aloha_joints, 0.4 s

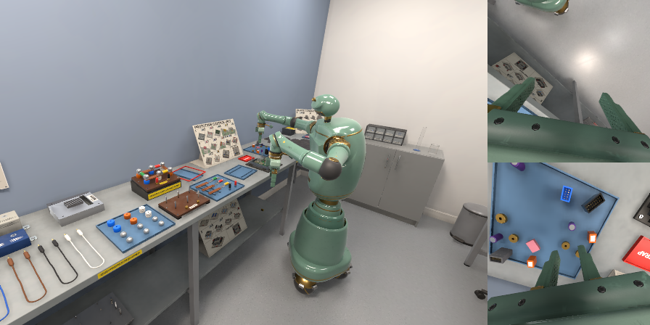R joints 88 72 -66 92 128 -123 58, 503 -462 100, 1 1 -100, -6 100 1, 32. L joints 101 72 -78 121 136 -122 92, 433 331 123, 1 0 -100, -1 100 0, 110. Torso joints 226. Base. Camera 535 1407 627, 4 -93 -37, -100 -7 7
[1.765, 1.255, -1.365, 2.119, 2.382, -2.128, 1.608, 1.00, 1.529, 1.252, -1.149, 1.611, 2.239, -2.143, 1.020, 0.29, 0.226, 0.000, 0.000, 0.000]

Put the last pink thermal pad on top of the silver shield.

[1.765, 1.255, -1.366, 2.118, 2.381, -2.129, 1.608, 1.00, 1.454, 1.253, -1.068, 1.335, 2.148, -2.107, 0.514, 0.29, 0.226, 0.000, 0.000, 0.000]
